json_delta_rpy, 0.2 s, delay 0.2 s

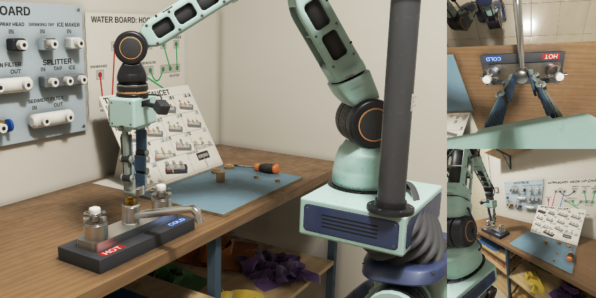R 402 333 142, 0 0 -100, -22 97 0, 34. Base. Camera -403 1182 467, 55 -81 -21, -82 -57 1

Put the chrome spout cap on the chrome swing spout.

{"arm": {"position": {"x": 4.1, "y": 2.2, "z": -0.8}, "grip": 0.00}}
